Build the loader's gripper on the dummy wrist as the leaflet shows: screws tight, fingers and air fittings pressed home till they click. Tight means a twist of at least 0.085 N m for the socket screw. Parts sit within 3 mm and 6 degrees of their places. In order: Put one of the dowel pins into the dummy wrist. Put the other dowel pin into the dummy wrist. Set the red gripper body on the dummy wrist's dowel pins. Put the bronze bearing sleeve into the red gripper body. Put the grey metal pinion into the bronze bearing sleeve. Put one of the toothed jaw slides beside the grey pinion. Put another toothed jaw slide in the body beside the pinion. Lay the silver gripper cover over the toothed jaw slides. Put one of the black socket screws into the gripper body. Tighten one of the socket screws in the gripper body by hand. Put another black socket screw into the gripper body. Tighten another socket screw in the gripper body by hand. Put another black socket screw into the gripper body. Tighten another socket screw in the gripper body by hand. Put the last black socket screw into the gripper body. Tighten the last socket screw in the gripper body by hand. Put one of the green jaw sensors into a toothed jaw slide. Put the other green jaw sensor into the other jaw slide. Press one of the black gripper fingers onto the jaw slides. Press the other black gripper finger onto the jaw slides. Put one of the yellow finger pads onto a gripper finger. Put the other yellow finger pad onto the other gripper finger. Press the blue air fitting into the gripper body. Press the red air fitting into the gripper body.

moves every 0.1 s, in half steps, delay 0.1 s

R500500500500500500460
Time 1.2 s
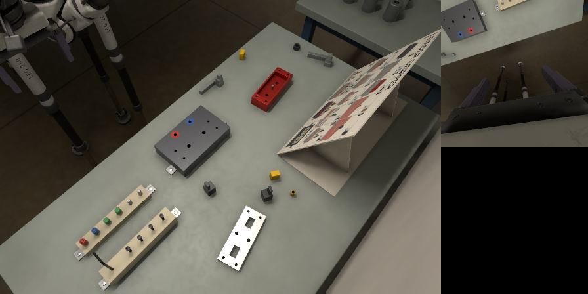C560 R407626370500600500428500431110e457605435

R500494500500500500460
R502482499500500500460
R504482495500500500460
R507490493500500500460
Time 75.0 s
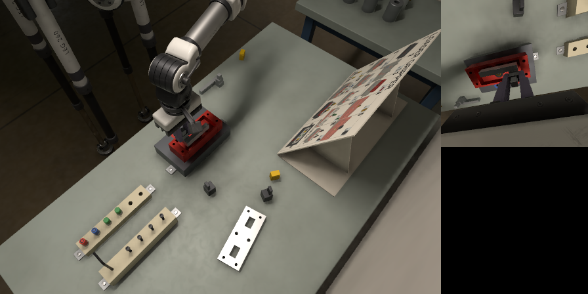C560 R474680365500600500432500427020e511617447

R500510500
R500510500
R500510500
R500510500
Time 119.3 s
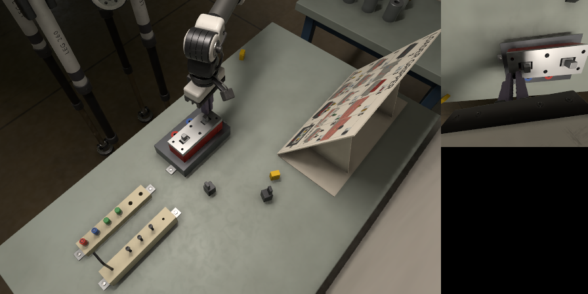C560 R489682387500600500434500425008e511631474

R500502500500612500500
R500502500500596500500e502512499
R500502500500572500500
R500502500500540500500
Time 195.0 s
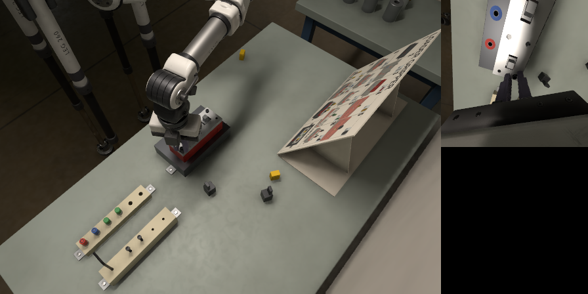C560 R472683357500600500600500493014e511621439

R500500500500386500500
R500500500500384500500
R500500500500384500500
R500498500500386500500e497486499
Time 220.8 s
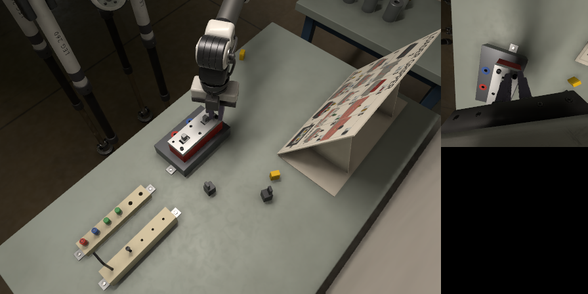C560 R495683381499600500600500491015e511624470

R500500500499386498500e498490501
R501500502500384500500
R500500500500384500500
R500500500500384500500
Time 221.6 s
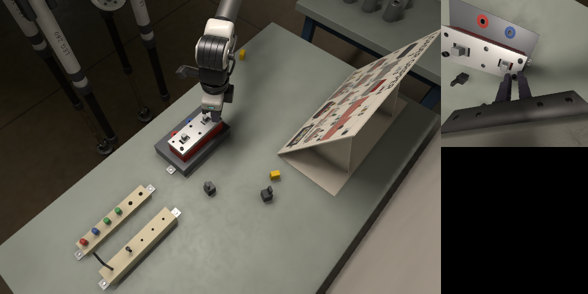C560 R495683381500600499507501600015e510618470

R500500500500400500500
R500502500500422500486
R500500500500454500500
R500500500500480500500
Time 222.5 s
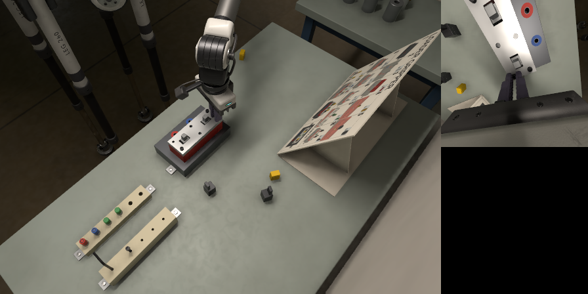C560 R495683381500600499443500582008e509614470

R498500501502546499500
R498500501500576500500
R498500501501600502500
R498500501501614502500e506528501
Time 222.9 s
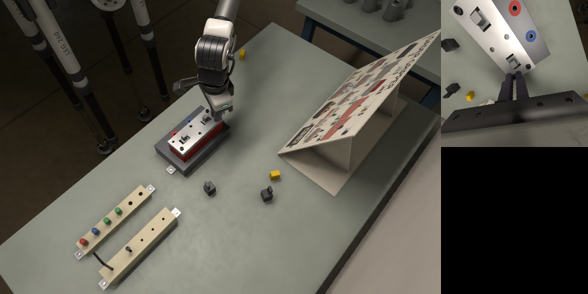C560 R495683381500600500467501595008e510615470

R498500501501616502500
R498500501500616500500
R498500501500618500500
R499500503501618502500
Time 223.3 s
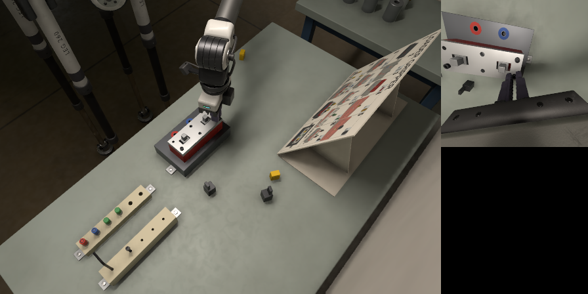C560 R495683381500600500543500590008e511619470

R499500503501618502500
R499500503501618502500
R499500503500618500500e502522499
R499500503500616500500
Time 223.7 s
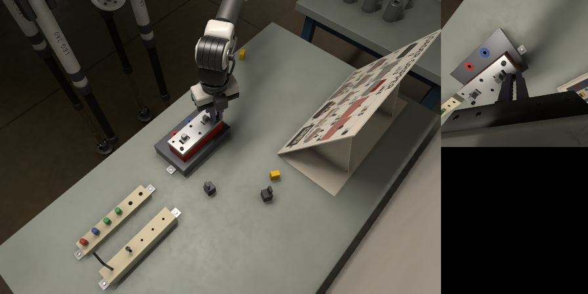C560 R495683381500600499598500521008e511623470

R499500503500616500500
R499500503501616502500
R499500503503618501500
R499500503502618499500
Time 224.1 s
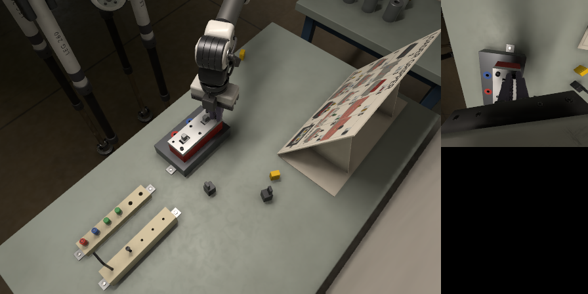C560 R495683381500600499583500445008e511626470

R499500503500618500500
R499500503500616500500e501518502
R499500503500616500500
R499500503500618500500
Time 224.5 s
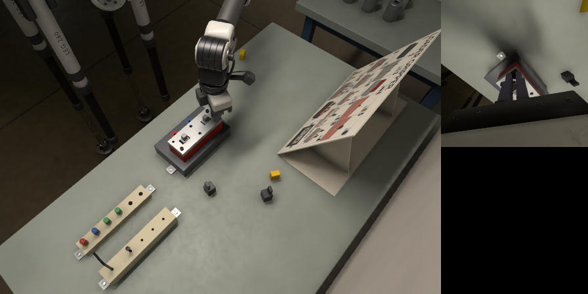C560 R495683381500600499528499404008e511628470

R501500502500618500500
R501500502500618500500
R500500500500616500500
R500500500500616500500e501514497
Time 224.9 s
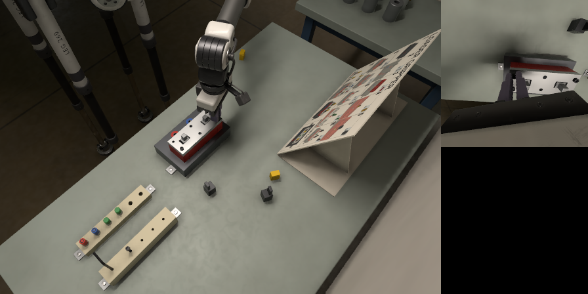C560 R495683381500600499441499419008e511630470

R500500500500614500500
R500500500500600500500
R500498500500578500500
R498498501500546500500
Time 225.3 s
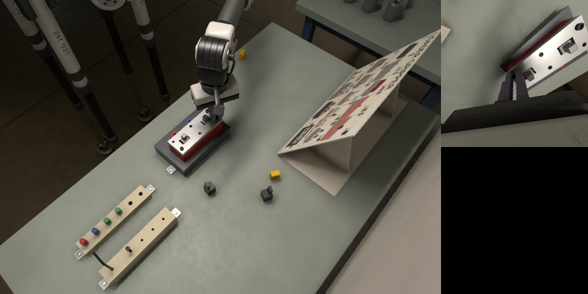C560 R495683381500600499404500473008e512631470

R498498501500520500500
hold
hold
R498498501500500500510
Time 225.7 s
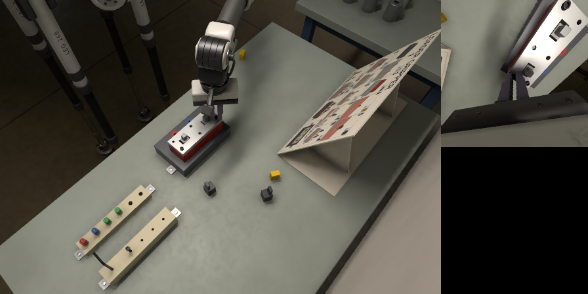C560 R495683381500600499400500494008e512632470

R498498501500500500506
hold
R500500500
R502502499500496500500
R502502499500480500500
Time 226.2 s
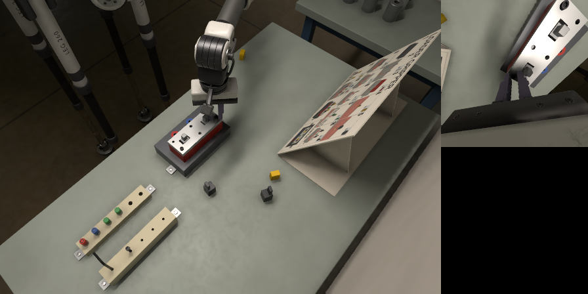C560 R495683382500600499400500495014e512631470

R500500500500456500500
R498498501500426500500
R500500500500402500500
R500500500500388500500
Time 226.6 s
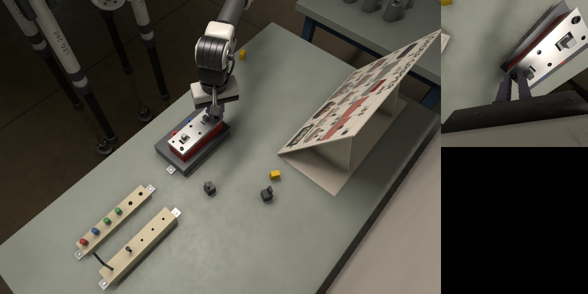C560 R495683381500600499406500467014e512631470

R500500500500384500500e500498500
R500500500500384500500
R500500500500386500500
R500500500500386500500
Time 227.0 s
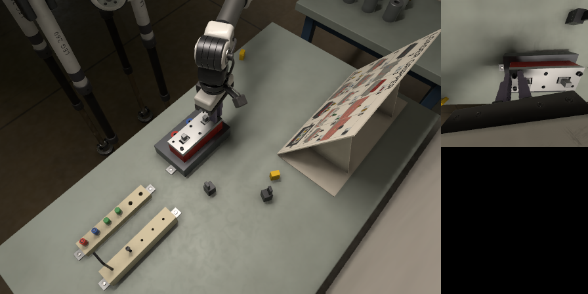C560 R495683382500600500457500410014e511630470

R500500500500386500500
R500500500500384500500
R500500500500384500500
R500500500500386500500
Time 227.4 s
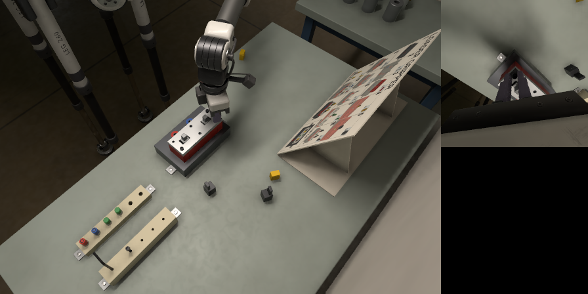C560 R495683381500600500544500410014e511627470

R500500500500386500500e500496500
R500500500500386500500
R500500500500384500500
R500500500500384500500
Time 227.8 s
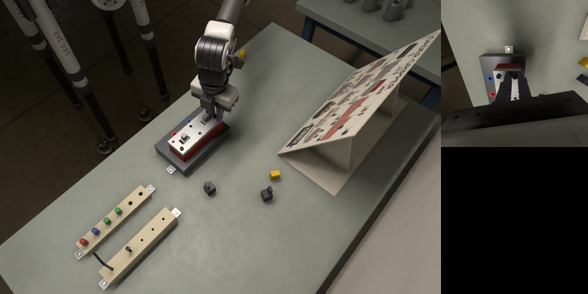C560 R495683381500600500595500468014e511625470

R501500502500384500500
R500500500500386500500
R500500500500386500500
R500500500499386498500
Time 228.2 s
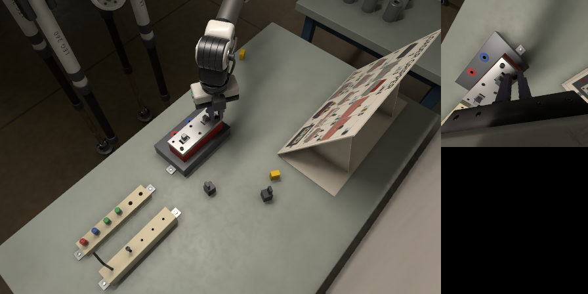C560 R495683382499600500593501537014e511623470

R500500500499386498500
R500500500500386500500e498488497
R502500499500384500500
R502500499500384500500
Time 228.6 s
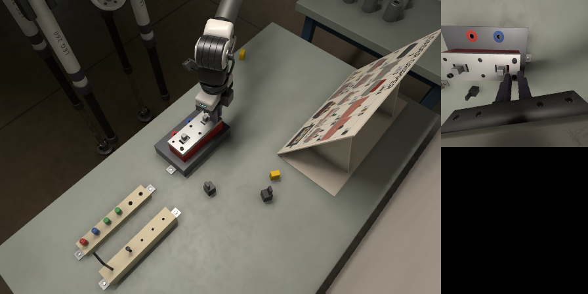C560 R495683382500600500538500592014e510619470

R500500500500386500500
R498500501500402500500
R500500500500422500500
R500500500500452500500
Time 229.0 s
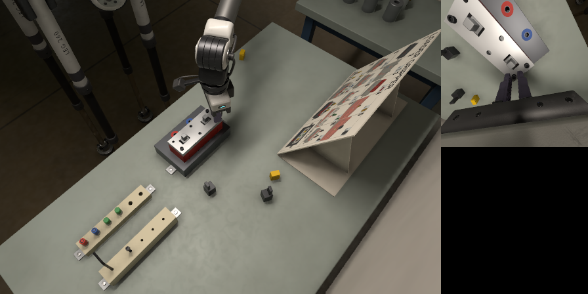C560 R495683381500600499458500591014e510615470

hold
hold
R500500500500500500486
hold
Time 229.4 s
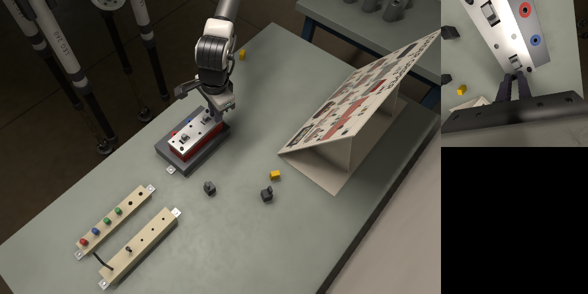C560 R495683381500600500445500583014e510614470

hold
hold
R499500503500502500500
R499500503501522502500
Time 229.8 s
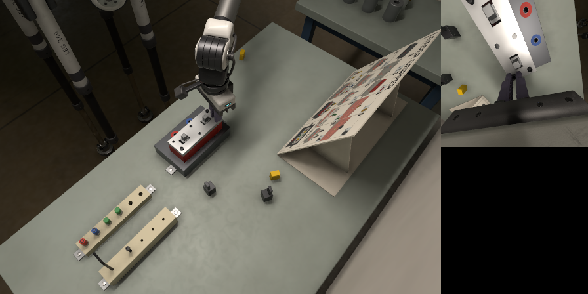C560 R495683381500600499445501583008e510614470

R499500503501546502500e503516501
R498500501500576500500
R498500501500598500500
R498500501500612500500
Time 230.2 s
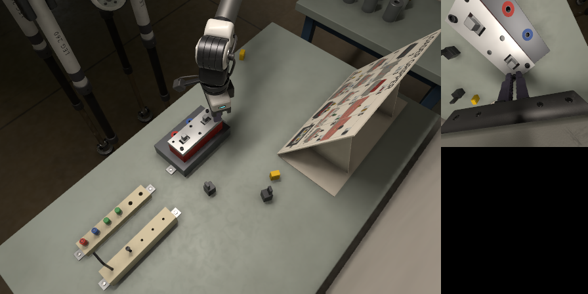C560 R495683381500600499478501598008e510617470

R499500503500616500500
R499500503500616500500e503522501
R499500503502616499500
R498500501502616499500
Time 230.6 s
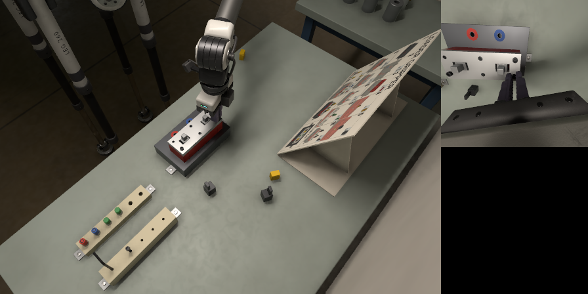C560 R495683381500600499562500578008e511621470

R499500503500616500500
R499500503501616502500
R499500503501616502500e502520499
R499500503503616501500
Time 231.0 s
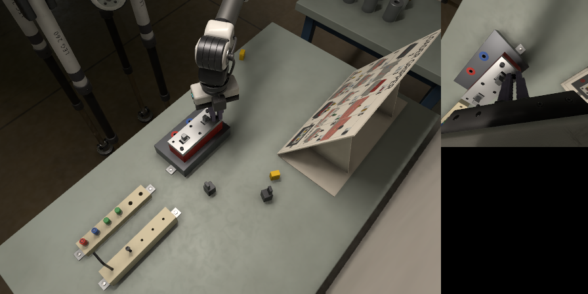C560 R495683381500600499599500510008e511624470

R499500503500616500500
R499500503500618500500
R499500503500616500500
R499500503502616499500
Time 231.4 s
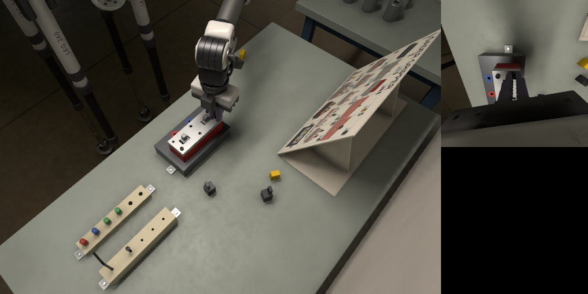C560 R495683381500600499576499435008e511626471

R499500503502616499500e502516499
R499500503502616499500
R499500503501616502500
R499500503501616502500
